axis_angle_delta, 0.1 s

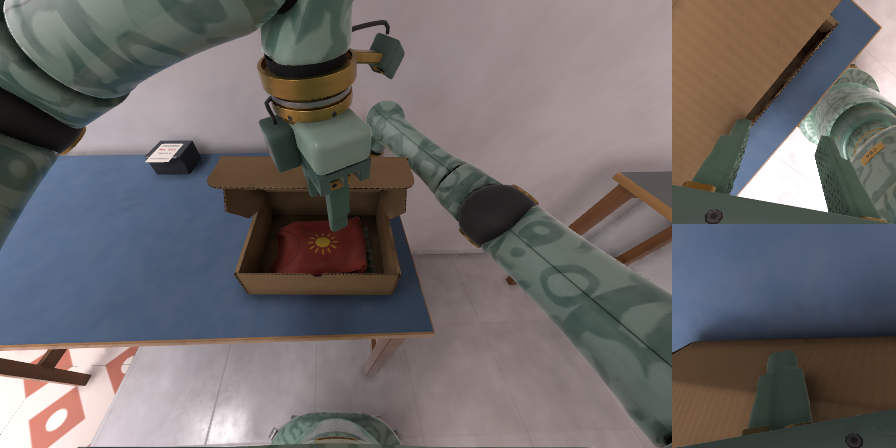R 656 -12 885, 0 44 -90, 0 -90 -44, 0. L 380 13 1101, 9 -6 -99, -89 -45 -5, 53. Base. Head 0 49. Camera 177 1 1292, 66 0 -75, 0 -100 0

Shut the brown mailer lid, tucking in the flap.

right position: 0.1 0.2 -0.4; rotation: -0.07 -0.96 -0.28 2.5; gripper: 0.0
left position: 1.8 -0.2 0.0; rotation: 0.13 -0.06 -0.99 7.6; gripper: 6.3
base: 0.0 0.0 0.0
